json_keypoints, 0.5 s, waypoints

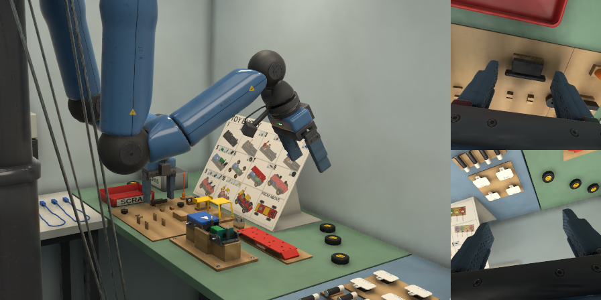R 439 -282 294, 50 -7 -86, 14 99 0, 94. L 436 378 30, -1 0 -100, 100 0 -1, 72. Base. Camera -414 -1189 595, 56 80 -23, 82 -57 2
{"right": {"points": [379.4, -272.6, 397.9, 431.2, -337.9, 294.5, 447.1, -225.1, 294.0]}, "left": {"points": [436.8, 378.7, 150.3, 481.9, 378.6, 30.0, 390.3, 378.1, 30.6]}, "base": [0.0, 0.0, 0.000]}

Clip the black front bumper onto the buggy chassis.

{"right": {"points": [379.6, -272.7, 398.1, 431.4, -338.0, 294.7, 447.3, -225.1, 294.2]}, "left": {"points": [436.0, 378.7, 140.6, 481.8, 378.7, 20.6, 390.2, 378.2, 20.6]}, "base": [-0.1, 0.1, 0.000]}
